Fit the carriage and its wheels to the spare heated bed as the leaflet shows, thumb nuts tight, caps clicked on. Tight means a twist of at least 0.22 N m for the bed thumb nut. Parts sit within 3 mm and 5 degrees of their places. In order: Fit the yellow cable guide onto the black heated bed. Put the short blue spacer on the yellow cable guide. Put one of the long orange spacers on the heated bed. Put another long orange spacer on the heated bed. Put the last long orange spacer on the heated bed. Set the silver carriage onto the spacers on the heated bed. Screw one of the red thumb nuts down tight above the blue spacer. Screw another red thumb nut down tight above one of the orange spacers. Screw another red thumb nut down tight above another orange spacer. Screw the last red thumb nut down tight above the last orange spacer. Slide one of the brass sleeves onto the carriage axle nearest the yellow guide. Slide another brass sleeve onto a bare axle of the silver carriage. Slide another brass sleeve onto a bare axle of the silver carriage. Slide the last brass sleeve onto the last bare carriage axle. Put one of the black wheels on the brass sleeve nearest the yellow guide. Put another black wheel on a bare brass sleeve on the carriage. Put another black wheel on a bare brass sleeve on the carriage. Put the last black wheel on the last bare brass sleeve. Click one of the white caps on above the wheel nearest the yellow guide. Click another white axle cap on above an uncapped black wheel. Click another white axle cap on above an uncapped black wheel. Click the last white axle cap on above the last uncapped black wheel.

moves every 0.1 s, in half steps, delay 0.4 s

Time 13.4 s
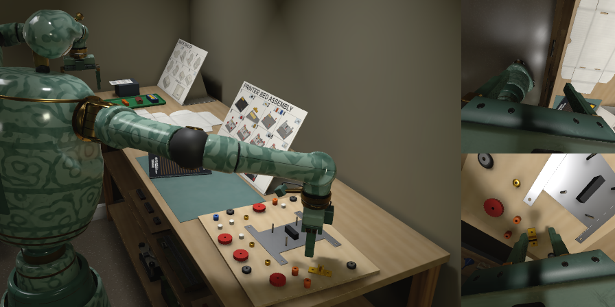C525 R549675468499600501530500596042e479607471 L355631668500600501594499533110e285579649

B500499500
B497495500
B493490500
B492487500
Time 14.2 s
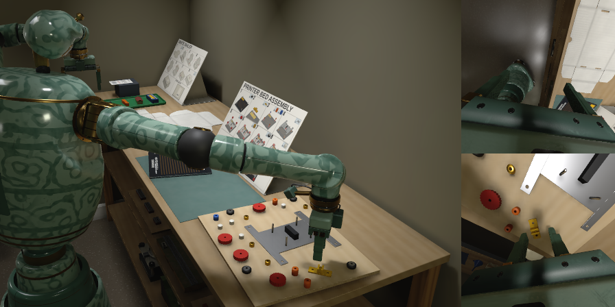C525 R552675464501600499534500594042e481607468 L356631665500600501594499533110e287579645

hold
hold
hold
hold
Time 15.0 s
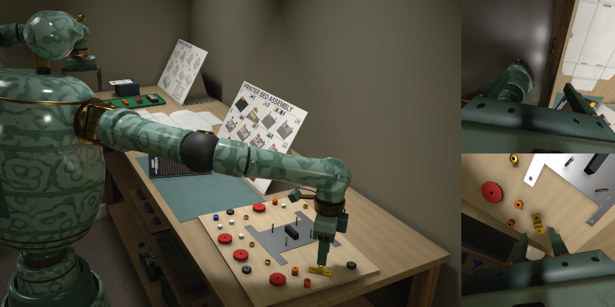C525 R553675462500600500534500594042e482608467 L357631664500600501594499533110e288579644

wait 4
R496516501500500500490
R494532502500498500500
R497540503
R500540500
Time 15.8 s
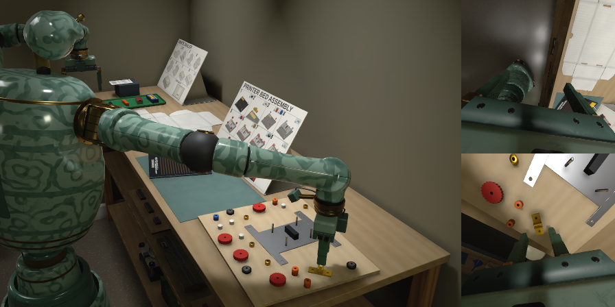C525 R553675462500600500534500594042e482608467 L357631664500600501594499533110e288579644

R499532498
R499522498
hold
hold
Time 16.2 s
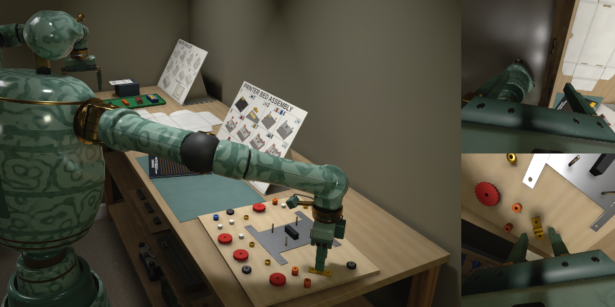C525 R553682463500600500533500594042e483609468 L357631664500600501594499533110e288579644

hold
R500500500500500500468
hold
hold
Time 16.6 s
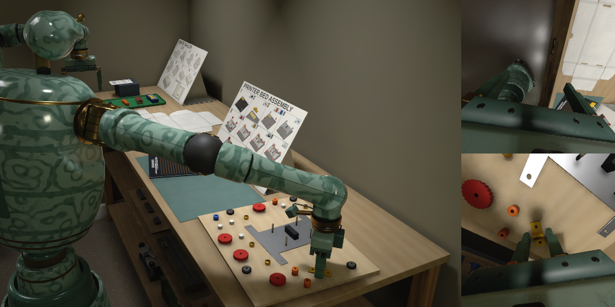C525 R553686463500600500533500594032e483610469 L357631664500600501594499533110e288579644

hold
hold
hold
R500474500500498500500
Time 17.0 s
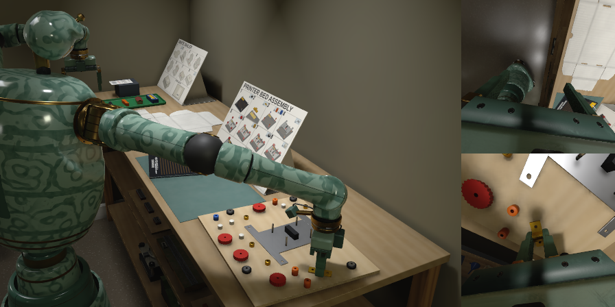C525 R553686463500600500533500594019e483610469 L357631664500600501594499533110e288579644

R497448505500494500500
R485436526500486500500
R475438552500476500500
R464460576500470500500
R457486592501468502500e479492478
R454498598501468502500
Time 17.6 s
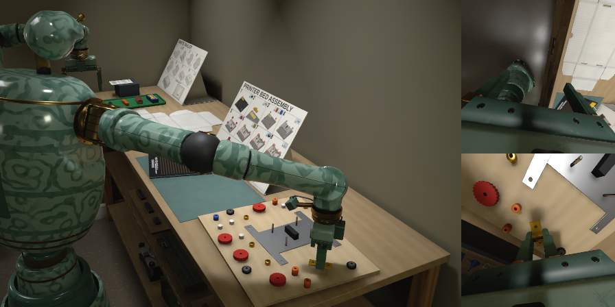C525 R551678465501600499528500596019e480607465 L357631664500600501594500533110e288579644

R454498598501468502500
R452498599501468502500
R453500601501466502500
R453500601501466502500
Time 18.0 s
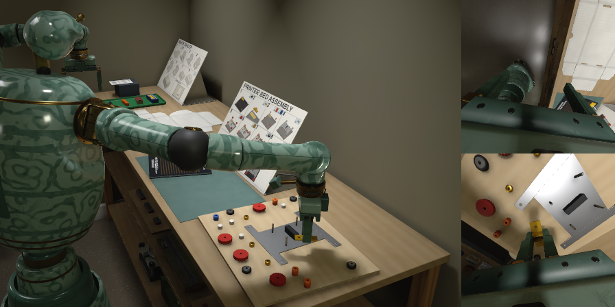C525 R543673483501600499505501600019e476603460 L357631664500600501594500534110e288579644

R453500601501468502500
R455500599501468502500
R455500599501468502500
R454500598500468500500
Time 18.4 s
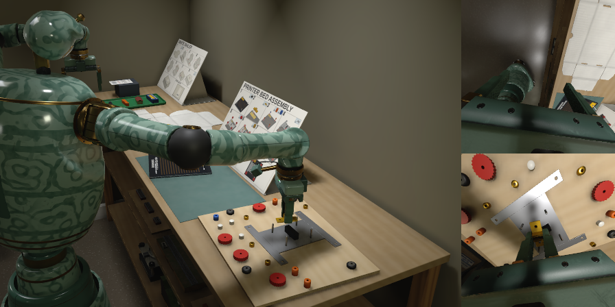C525 R534672505501600499481501598019e477603462 L357631664500600501594500534110e288579644

R455498597500468500500
R455498597501468502500
R455500597501468502500
R456500598502468499500
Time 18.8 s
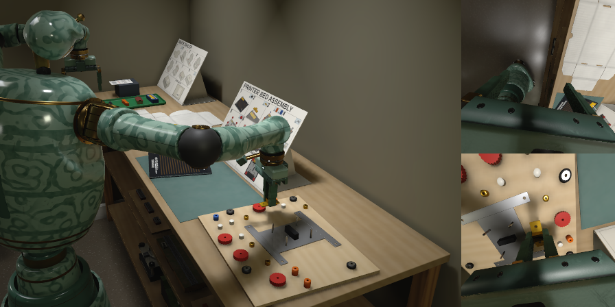C525 R524673526501600499458501591019e483605468 L357631664500600501594500533110e288579644

R456498598502468499500
R455498597500468500500e530526574
R455498597500468500500
R456498598500468500500
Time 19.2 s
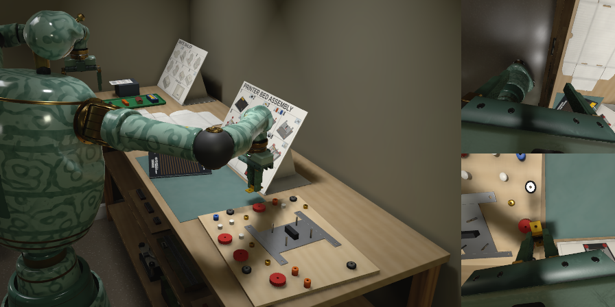C525 R514673548500600500437500578019e490612480 L357631664500600501594500533110e288579644

R455500597501468502500
R455498597503468500500
R455498597502468499500
R456498598502468499500
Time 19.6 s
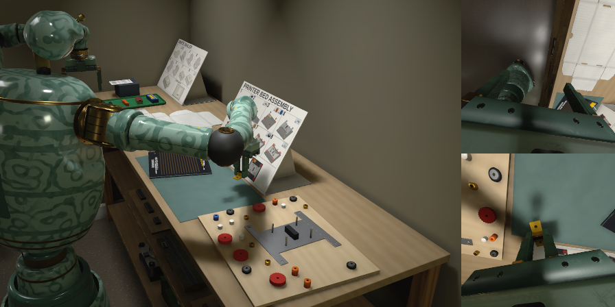C525 R505673569500600499420500561019e495617497 L357631664500600501594500533110e288579644

R455500597500468500500
R455498597500468500500
R455498597502468499500
R455498597503468500500
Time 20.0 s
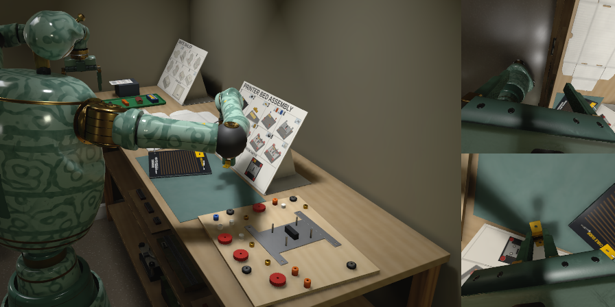C525 R495673590500600500408500540019e497620518 L357631664500600501594499533110e288579644

R456498598503468500500
R456498598502468499500
R455498597502468499500
R457500592503470500500
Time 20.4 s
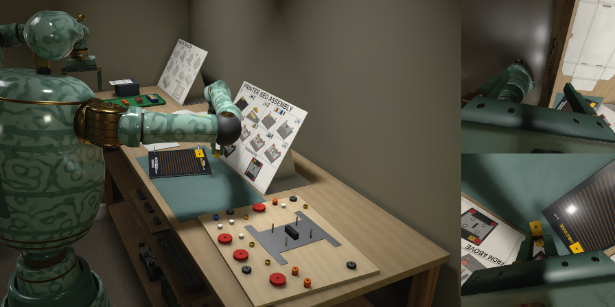C525 R486673611500600499401500516019e493620540 L357631664500600501594500533110e288579644

R462504586503474500500
R473512564502482499500
R482518541502490499500
R492512519
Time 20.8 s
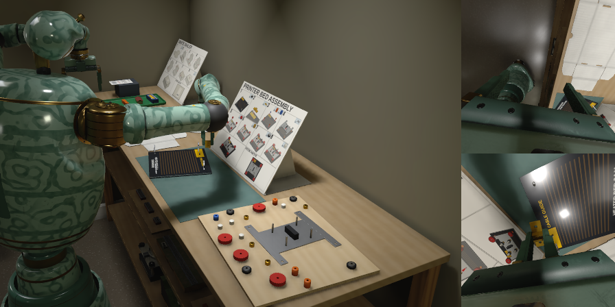C525 R476672632500600499400500493019e482618561 L357631664500600501594500533110e288579644

hold
hold
hold
hold
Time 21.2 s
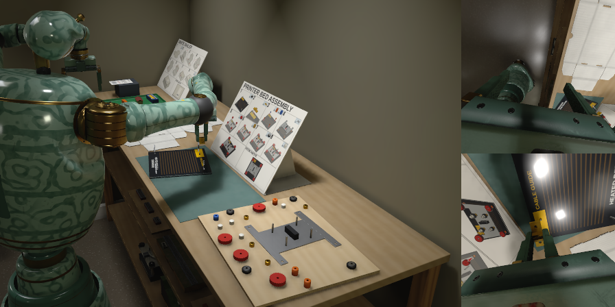C525 R471675643500600500401500483019e473618570 L357631664500600501594500533110e288579644

hold
hold
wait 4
R490502498
R482504500500498500500
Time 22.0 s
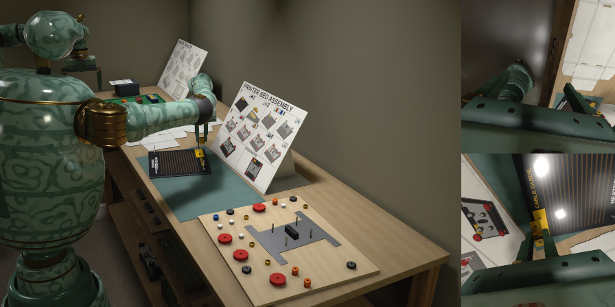C525 R472675642500600500401500484019e473618570 L357631664500600501594499534110e288579644

R484504500
hold
hold
hold
hold
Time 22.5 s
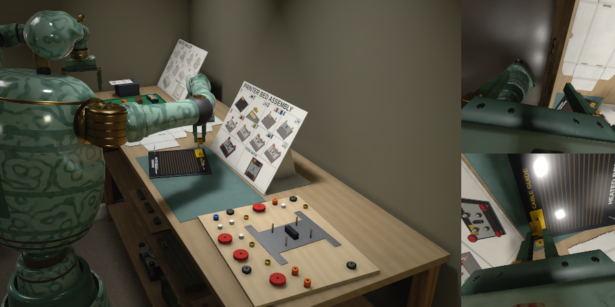C525 R469676643500600500401500483019e473619570 L357631664500600501594499534110e288579644

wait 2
R500502500
R500504500
R500506500
R500506500
R499508498
R499510498
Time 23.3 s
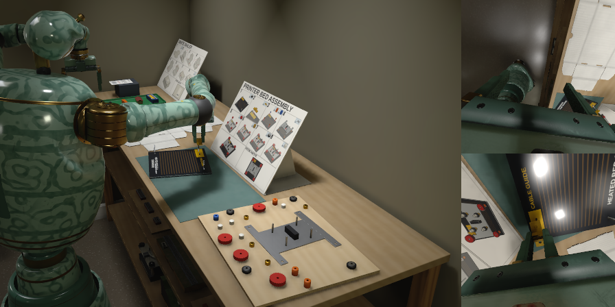C525 R469677643500600500401500483019e473619570 L357631664500600501594499533110e288579644

R499508498
hold
hold
hold
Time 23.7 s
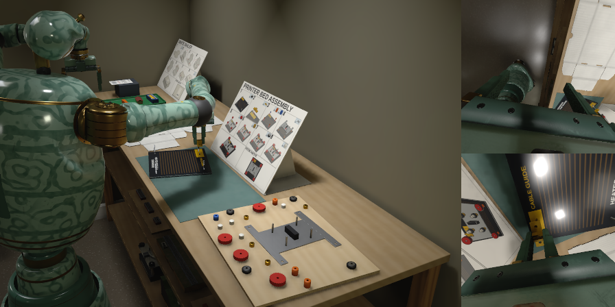C525 R469679643500600500401500483019e473621570 L357631664500600501594499533110e288579644

R500514500
R500528500
R500532500
R500526500
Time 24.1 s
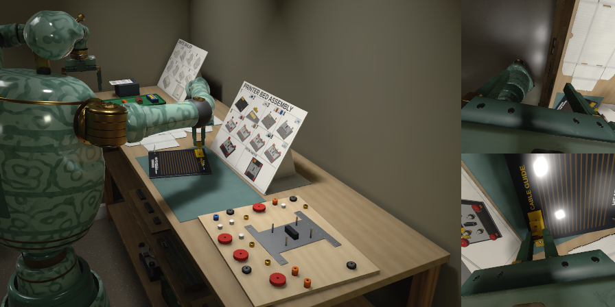C525 R469679643500600500401500483019e473621570 L357631664500600501594499533110e288579644

R499520498
R499514498
R500508500
hold
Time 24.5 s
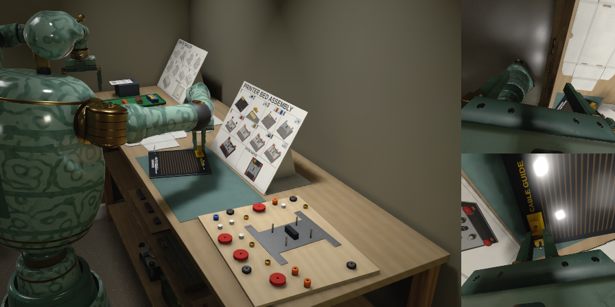C525 R469686643500600500401500483019e471624571 L357631664500600501594499533110e288579644

hold
R500500500500500500513
hold
hold
hold
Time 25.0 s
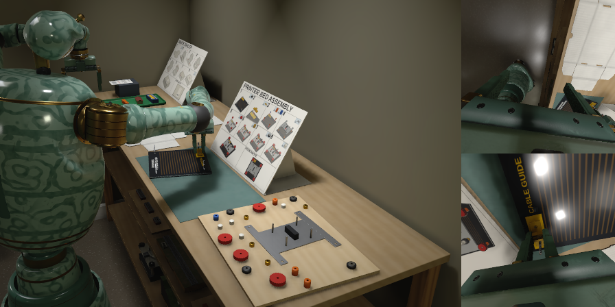C525 R469687643500600500401500483019e471625571 L357631664500600501594499533110e288579644

hold
hold
R500474497
R503448495500500500506
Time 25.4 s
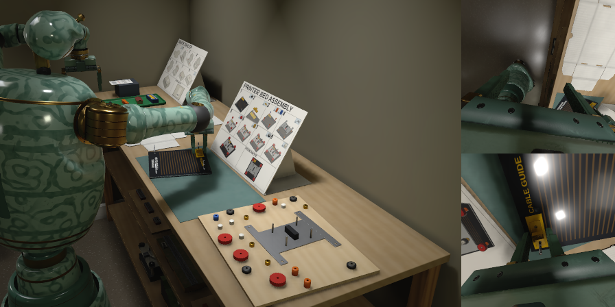C525 R469688643500600500402500483032e471625571 L357631664500600501594499533110e288579644

R515438474
R530444452
R545466429
R551488411e562504415
R552500403
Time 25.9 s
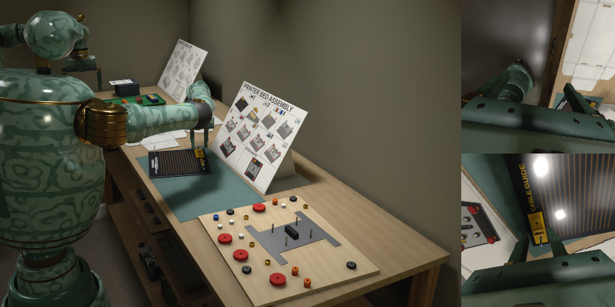C525 R470679641500600500401500483038e475620568 L357631664500600501594499533110e288579644

R549502400500502500500
R545500398
R540500394
R534500394
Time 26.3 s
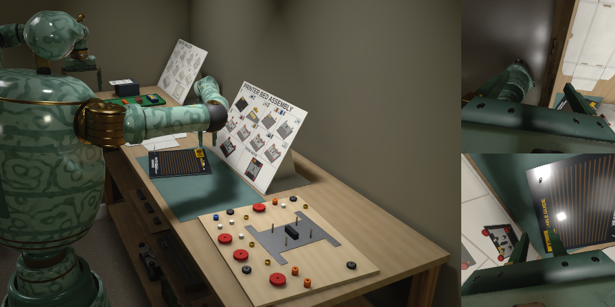C525 R481675623500600500401500483038e488619551 L357631664500600501594499533110e288580644

R532502394
R527502392
R521500390
R515500389498502501500
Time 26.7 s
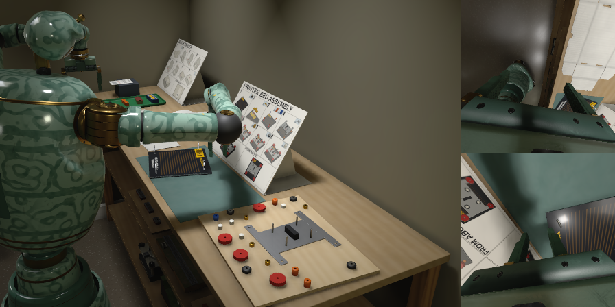C525 R490675601501600501401501484038e496619529 L357631664500600501594499533110e288580644

R509500389
R504502388
R501502388
R496500389
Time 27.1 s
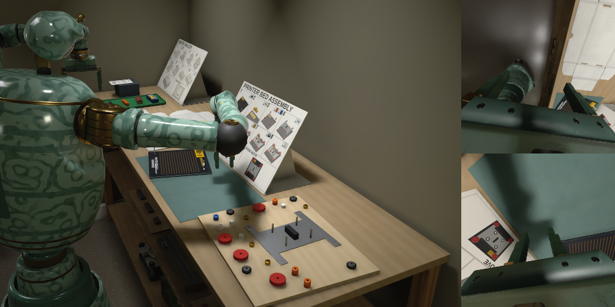C525 R495675578500600501401501484038e497617505 L357631664500600501594499533110e288580644

R489500390
R484500389
R481502392
R478504398498502501500
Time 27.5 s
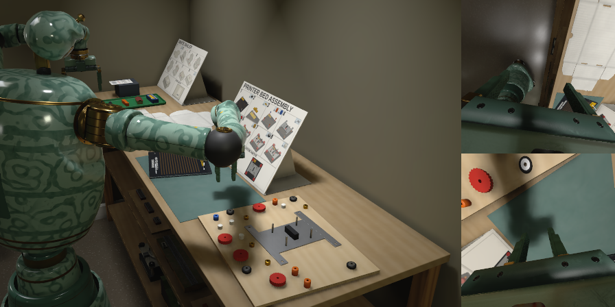C525 R495675555500600501401501485038e491612482 L357631664500600501594499533110e288580644

R479510408e434474430
R483522436
R489530465
R494522484
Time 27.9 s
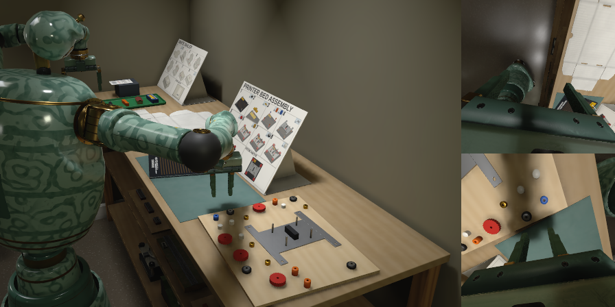C525 R491675532500600501401500485038e477605462 L357631664500600501594499534110e288580644

hold
hold
hold
hold
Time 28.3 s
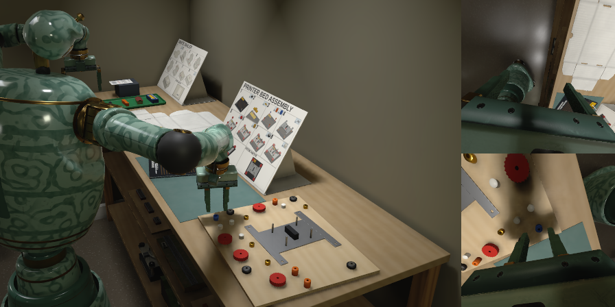C525 R489680522500600500401500485038e471603456 L357631664500600501594500534110e288579644

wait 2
R498508504500500500490
R498518507
R498522504
R498522501
